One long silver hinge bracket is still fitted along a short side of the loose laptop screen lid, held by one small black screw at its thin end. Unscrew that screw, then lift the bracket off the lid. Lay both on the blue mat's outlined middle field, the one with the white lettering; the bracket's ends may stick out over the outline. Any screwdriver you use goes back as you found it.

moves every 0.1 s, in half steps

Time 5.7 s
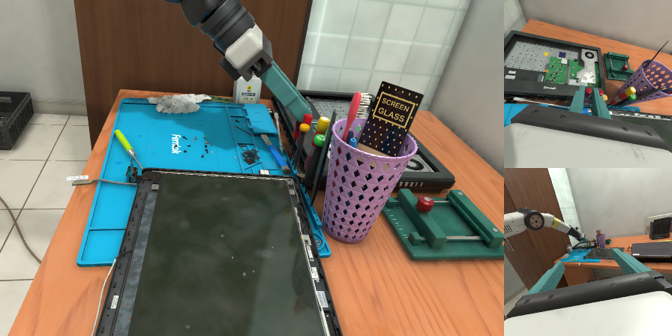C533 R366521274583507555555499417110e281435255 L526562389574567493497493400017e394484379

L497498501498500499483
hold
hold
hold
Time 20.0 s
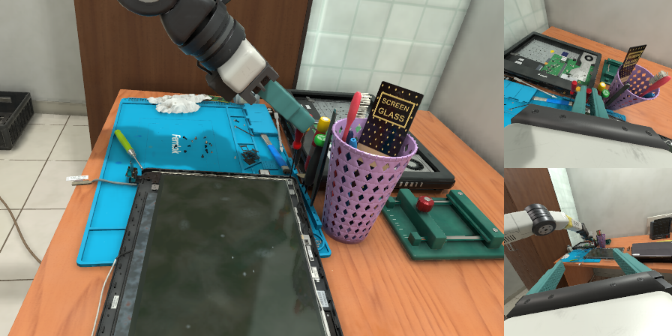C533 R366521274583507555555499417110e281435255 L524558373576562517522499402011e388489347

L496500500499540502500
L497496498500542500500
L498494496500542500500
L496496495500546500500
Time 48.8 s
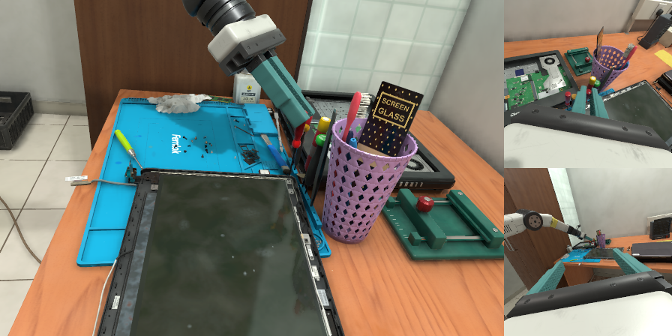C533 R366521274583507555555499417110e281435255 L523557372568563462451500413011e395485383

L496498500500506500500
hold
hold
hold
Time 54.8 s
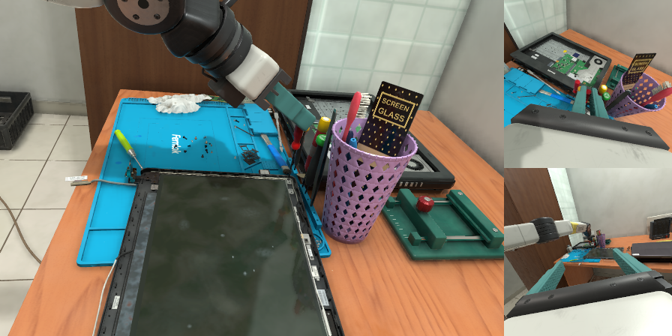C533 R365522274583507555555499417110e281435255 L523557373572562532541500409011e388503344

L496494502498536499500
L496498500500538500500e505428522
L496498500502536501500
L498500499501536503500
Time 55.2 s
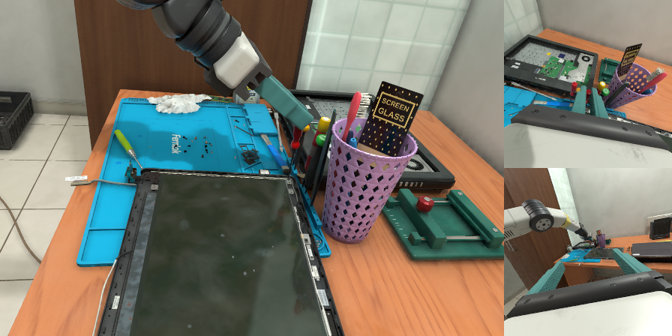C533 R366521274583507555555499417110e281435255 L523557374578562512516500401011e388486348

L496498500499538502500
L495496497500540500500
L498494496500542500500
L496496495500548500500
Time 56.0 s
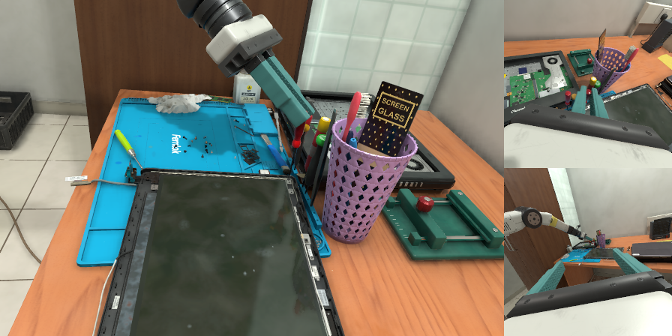C533 R366521274583507555555499417110e281435255 L523556372570561464454500411011e394481381

L496500500500518500500
L494500499500510500500
hold
hold
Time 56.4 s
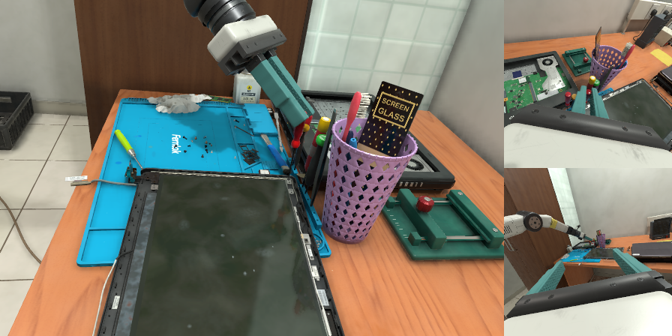C533 R366521274583507555555499417110e281435255 L523557372568561459449500414011e395486385

hold
L497506501
L498514499500496500500
L499510502498484499500
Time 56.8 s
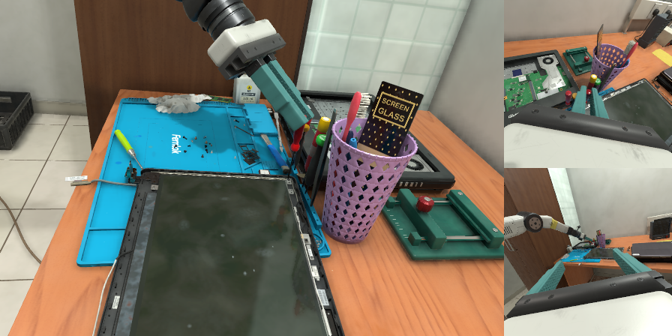C533 R365521275583507555555499417110e281435255 L523558373569561461451500413011e395487385

L498504499500470500500
L497504501500462500500
L496506500500460500500e491472445
L495506501500460500500e492484444
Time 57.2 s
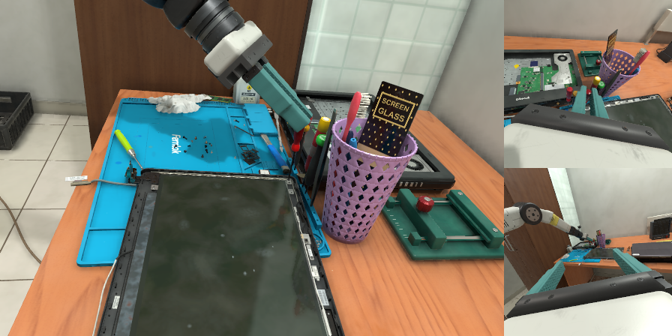C533 R366521274583507555555499417110e281435255 L524558373577561482477501403011e393477376

L495506501499462502500e493498442
L495508501499462502500
L493508503499462502500
L492508505497462501500
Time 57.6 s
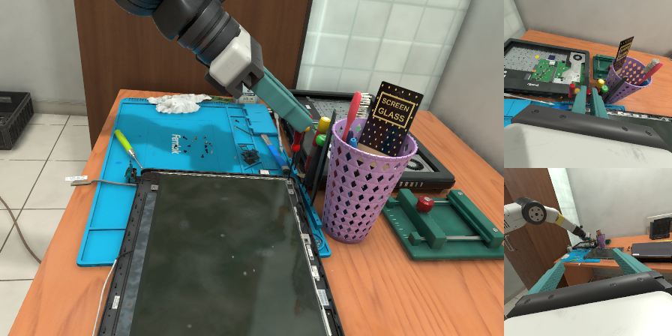C533 R365521274583507555555499417110e281435255 L524558373579561504505500400011e391478362

L492508505497464501500
L495508501500464500500
L496506500502464501500
L496504500502462501500
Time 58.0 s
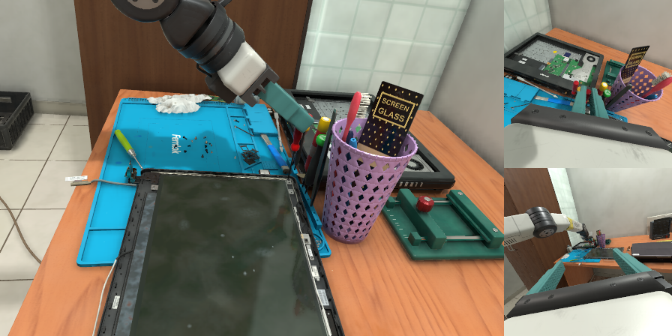C533 R366522274583507555555500417110e281435255 L524558374575562525532500405011e388494344

L496504500500460500500
L496500500501470498500
L496492500
L497486501498508499500
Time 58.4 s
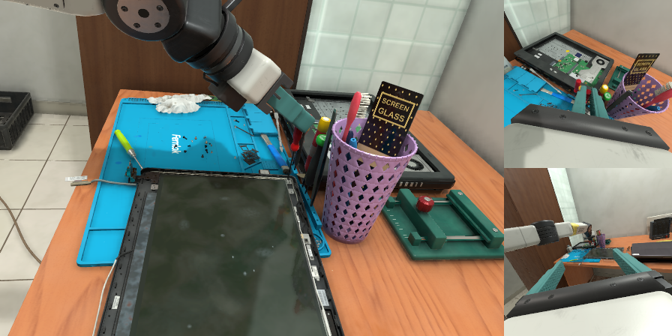C533 R365522274583507555555500417110e281435255 L523557374570561537546501411011e388505346

L498488499498526499500
L497492501498536499500
L496496500500536500500e504430516
L495498501500536500500e512428542
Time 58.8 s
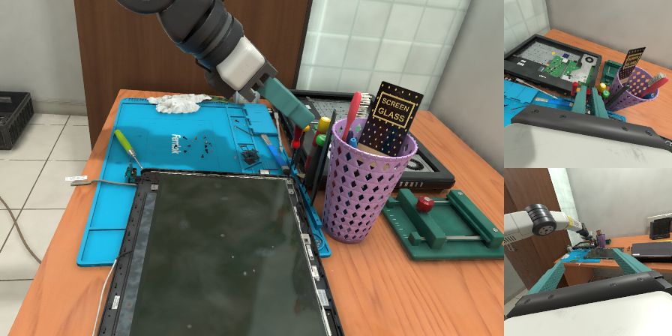C533 R366521274583507555555499417110e281435255 L523557373577561518523500403011e387492344

L496500500500536500500e517426571
L496498500500538500500e518434593
L497496498499538502500e517454595
L498496496499540502500
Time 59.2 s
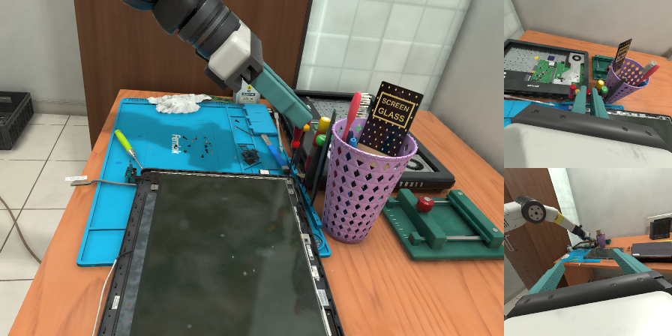C533 R365521274583507555555499417110e281435255 L524557373579561497496499400011e391476362

L496496495500544500500
L497498493500552500500
L498498496500552500500
L494502499500544500500
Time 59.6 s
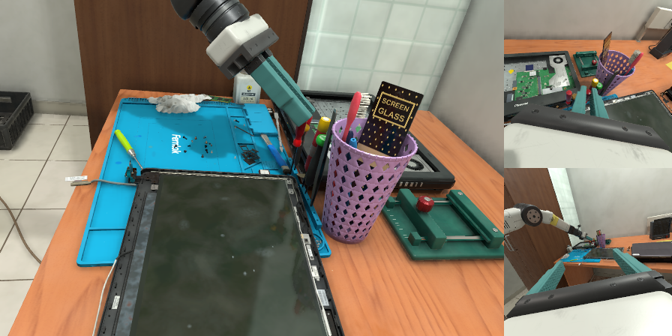C533 R366521274583507555555499417110e281435255 L524556373573561470462500407011e393479377

L492502498500534500500
L494500499500522500500
L494500499500512500500
hold
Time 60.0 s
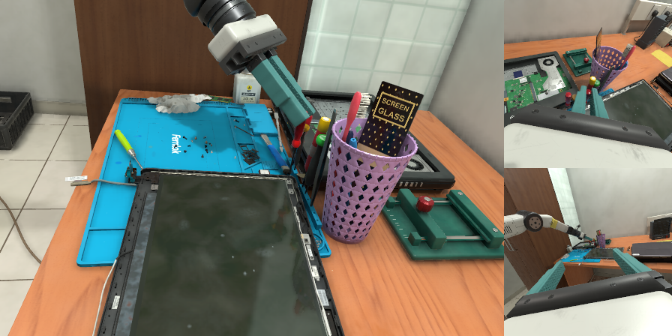C533 R366521274583507555555499417110e281435255 L523556372568561460449500414011e395486384

L497498498500502500500
hold
hold
L496506500
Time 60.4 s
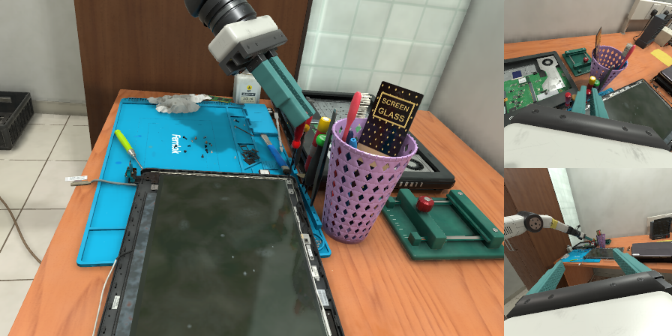C533 R366521274583507555555499417110e281435255 L524557372568561459449500414011e395487384

L495514501499496497500
L496510502499484497500
L496506502500470500500
L496506500502462501500
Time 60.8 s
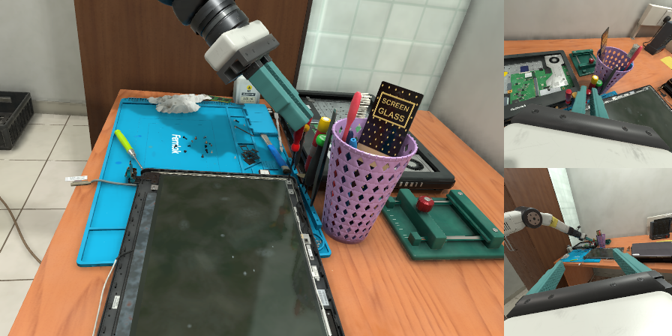C533 R365521274583507555555499417110e281435255 L524558373574560470463500407011e394481381

L496506502499460502500
L496506502499462502500e493486446
L496506502499462502500
L493508503499462502500
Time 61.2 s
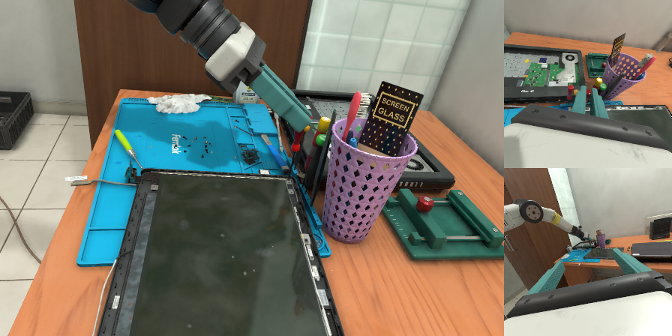C533 R366522274583507555555499417110e281435255 L524558373579561493491500400011e392476370

L493508503499464502500
L493508503499466502500
L492508502500466500500
L493508503500466500500
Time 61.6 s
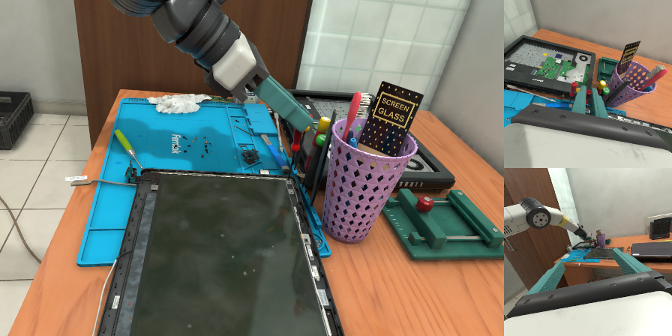C533 R366521274583507555555499417110e281435255 L524558374579560513517499401011e389483353

L493506503500466500500
L496506500502464501500
L496506500502462501500
L493504500501466498500
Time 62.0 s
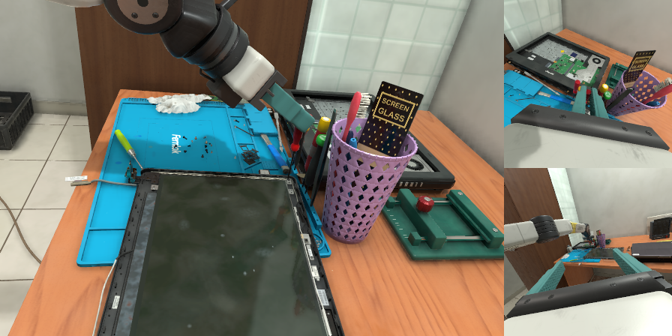C533 R365522274583507555555500417110e281435255 L523558374572561534542500409011e387502343

L493496500499480497500
L497488498500498500500
L500488500499518502500
L496492502498532499500e495452485
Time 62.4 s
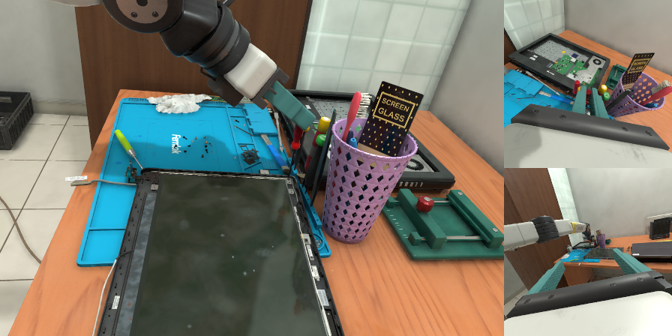C533 R365521274583507555555499417110e281435255 L523557374573561530539500408011e387502343

L496494502498536499500e500440500
L497496501500536500500e508430529
L498498499502536501500e516424554
L497498498502536501500
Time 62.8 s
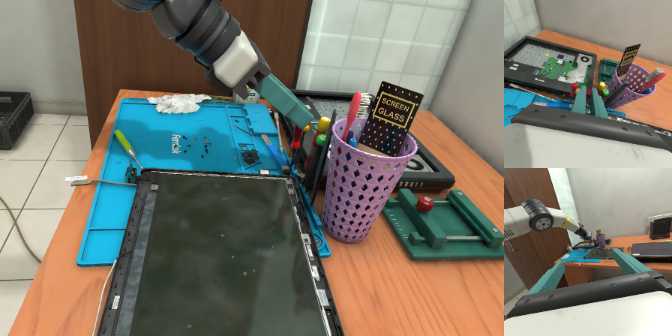C533 R366521274583507555555499417110e281435255 L524557374579561510513500401011e388486348

L494498499500536500500
L493498496500536500500e514464581
L497498493502538501500e512488568
L496498495500546500500e514510565
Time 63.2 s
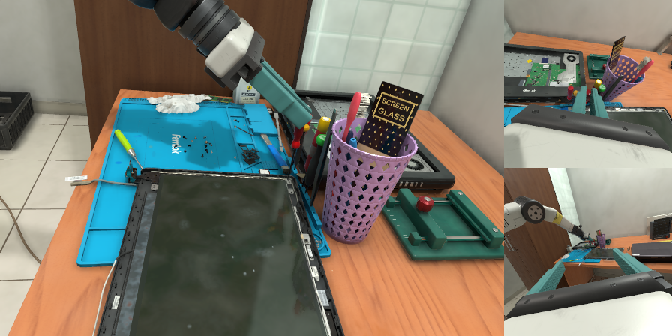C533 R365521274583507555555499417110e281435255 L524556373579561489486500401011e391476365

L497498498500554500500
L497498498500550500500
L494500499500540500500
L494500499500530500500
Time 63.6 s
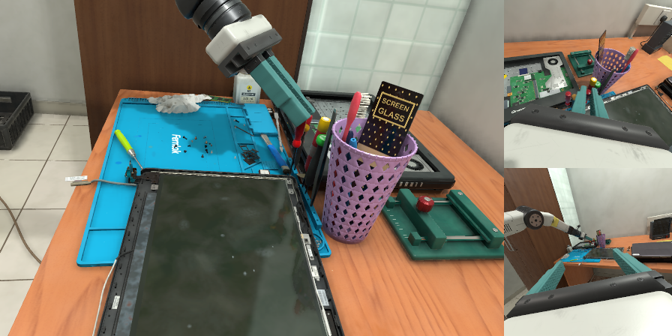C533 R366521274583507555555499417110e281435255 L524556372571561464455500411011e394482378

L494500499500520500500
L494500499500510500500
hold
hold
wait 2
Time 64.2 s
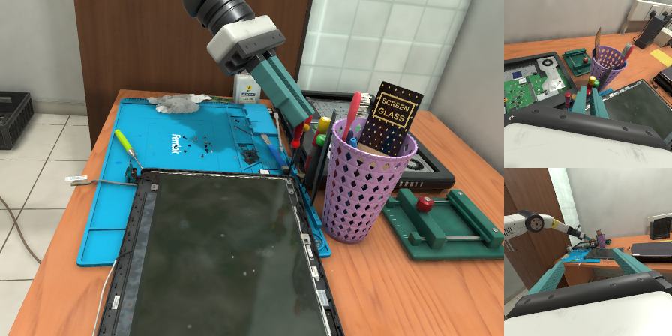C533 R366521274583507555555499417110e281435255 L523556372568561459449500414011e395487382

L497506501
L498514503498498499500
L498510503498484499500
L496506502500472500500
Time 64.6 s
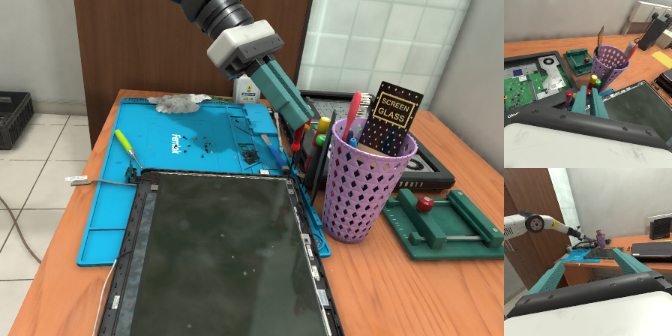C533 R365521274583507555555499417110e281435255 L524558373570560462453499412011e395486381

L496506500502466501500
L495506501500464500500
L493506500500464500500
L493506503499466502500e492496448
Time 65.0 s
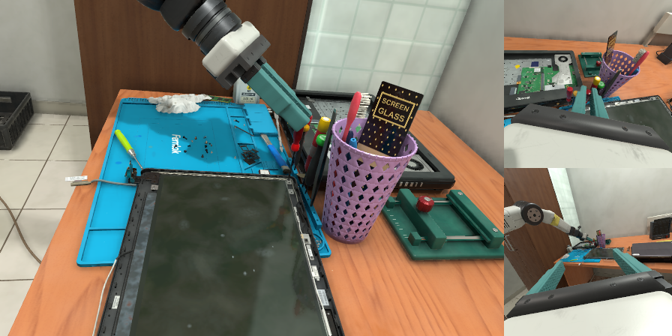C533 R366521274583507555555499417110e281435255 L523558373579559482478500403011e392477371

L496506502500466504500e493506449
L493508500501464503500e492510451
L493508503499466502500e492520444
L492510505497468501500e491544427
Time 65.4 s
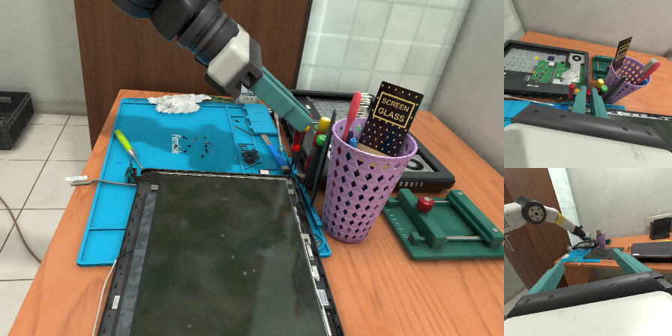C533 R365521274583507555555499417110e281435255 L524558373580560503503500400011e391478360

L493510503499470502500
L492508502500468500500
L492508502500466500500
L493506500500466500500
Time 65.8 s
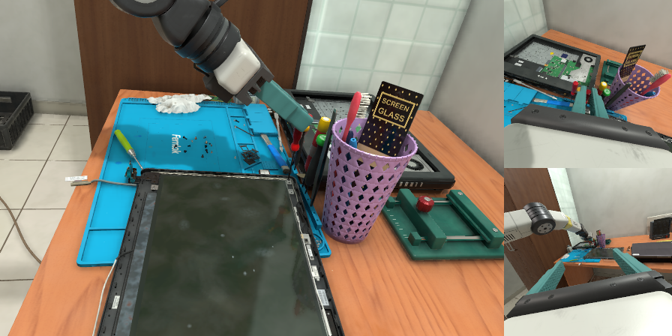C533 R365522274583507555555500417110e281435255 L523558374577560521527499404011e387493344

L496506500502464501500
L496506500500464500500
L496502500500472500500
L497492501
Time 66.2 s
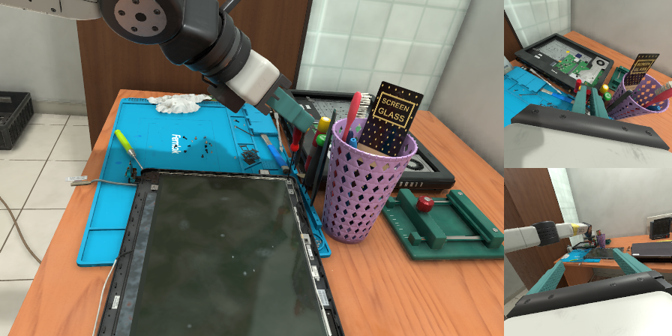C533 R365521274583507555555499417110e281435255 L523558374569560540549501413011e388507346

L497486501498506499500
L499486502498526499500
L497492501498534499500
R497498501 L496496502500534500500
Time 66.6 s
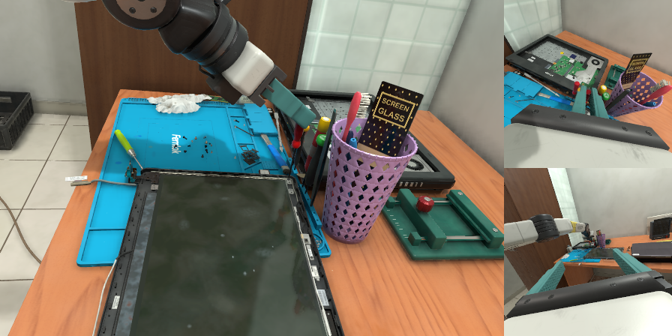C533 R365521274583507555555499417110e281435255 L523556374575560528536499407011e387499342

L495498501500534500500e508430526
L495500501500534500500e514426553
L497500498502534501500
L496496495502534501500
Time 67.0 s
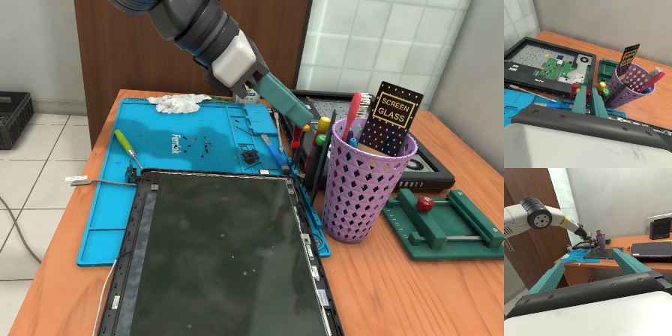C533 R365521274583507555555499417110e281435255 L523557374579560510513500401011e389482352

R499500502 L497496498499536502500
L497496498499536502500
L496498495500540500500
L495500492501550498500
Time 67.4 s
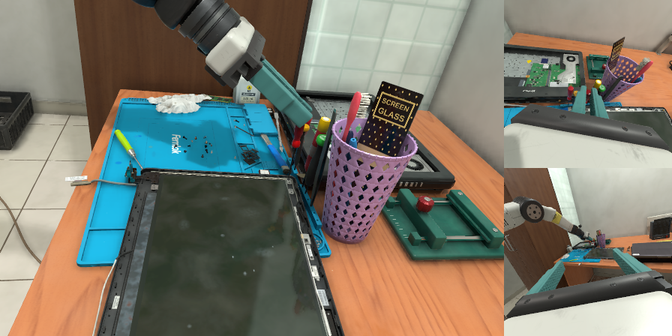C533 R366522274583507555555499417110e281435255 L523556373579561489486500401011e392475368

R497498501 L498498499500554500500
L496500500500546500500
L492502498500534500500
L494500499500524500500
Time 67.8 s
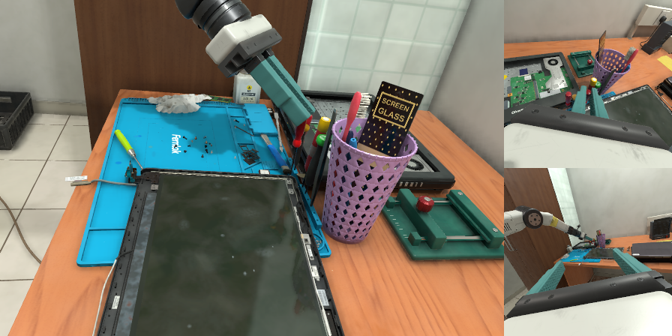C533 R366521274583507555555499417110e281435255 L524556372571560464455500411011e394483380

L493500500500514500500
L496500500500506500500
hold
L496498500
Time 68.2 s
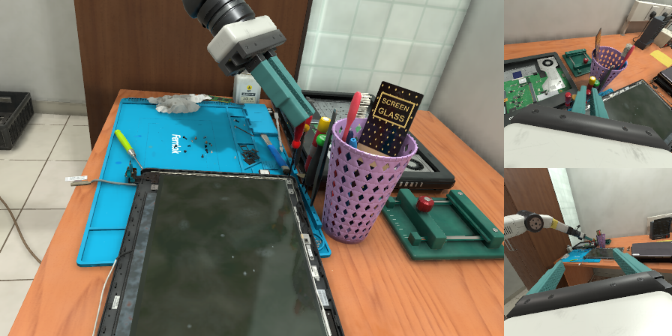C533 R366522274583507555555499417110e281435255 L523556372568560459449500414011e395486383

hold
hold
L497506501
L497514501498498499500
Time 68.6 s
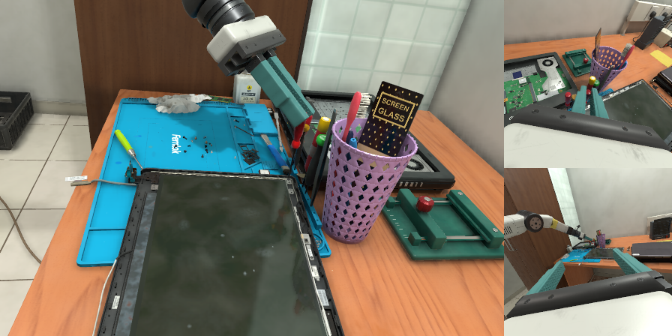C533 R366521274583507555555499417110e281435255 L523557372568560459449500414011e395487383

L497510501498486499500
L497504501500472500500
L496506500500464500500
L496506500500464500500
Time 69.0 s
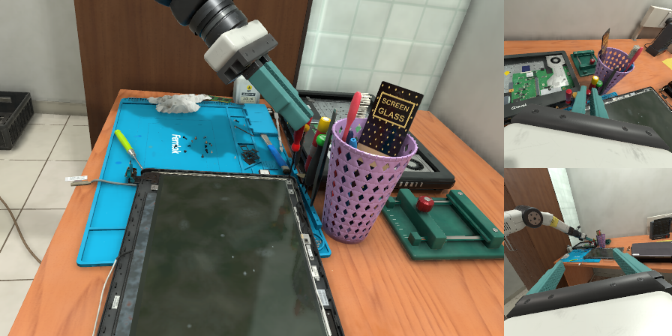C533 R365521274583507555555499417110e281435255 L524558373575559472465500406011e394480377

L495506501499464502500
L495506501499464502500
L493506500499464502500e493502449
L492508502499466502500e493512446
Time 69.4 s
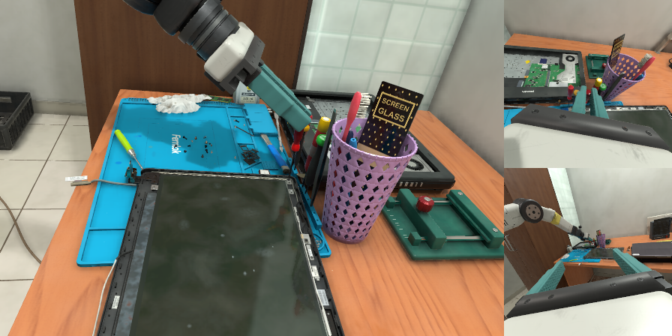C533 R365522274583507555555499417110e281435255 L524558373580560493491501400011e392476368

L492508502499468502500e493524438
L491510504497470501500e490544424
L492510505497472501500e486566412
L493508503499470502500e485588413
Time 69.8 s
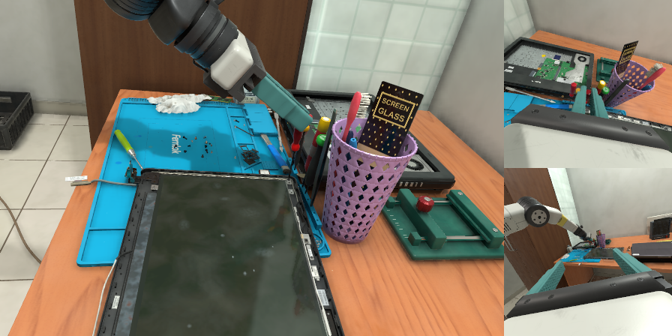C533 R365521274583507555555499417110e281435255 L524558374580560510513499401011e389482353

L495506501501468503500
L493506500500466500500
L496504500500464500500
L497504498500464500500
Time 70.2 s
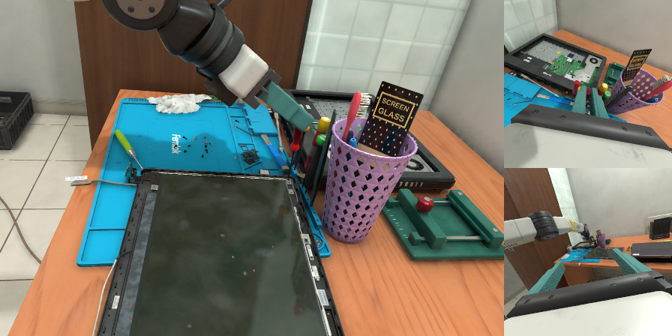C533 R365522274583507555555499417110e281435255 L523558374574561530538500407011e387501342

L493504500501468498500
L493496503499482497500
L496488502498500499500
L500486500497520501500
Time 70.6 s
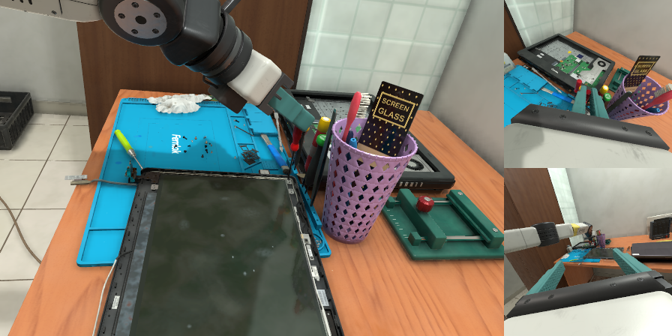C533 R365522274583507555555499417110e281435255 L523557374570560540549500413011e388506345

L499490497500532500500e491460476
L496496502500534500500e496450491
L496498502500534500500e503436514
L496498502500534500500
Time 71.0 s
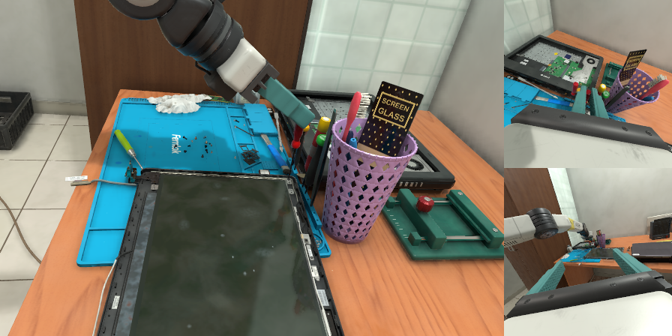C533 R365521274583507555555499417110e281435255 L523556374577560521527499404011e387493343

L497498498502534501500
L495498497502534501500
L494498499500534500500e516450582
L495496497500534500500e514472574
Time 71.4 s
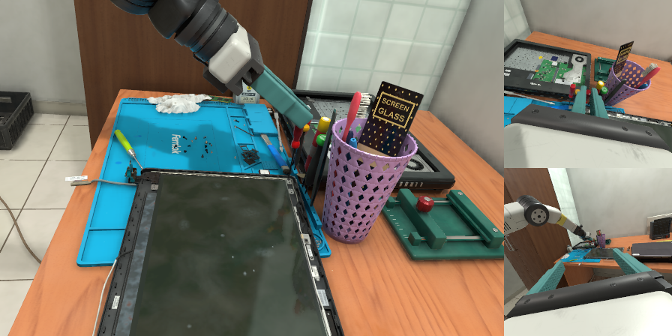C533 R365521274583507555555499417110e281435255 L523556373580560502503500400011e390478357

L497496498500538500500
L496498495500548500500
L498498496500554500500
L496500500500550500500
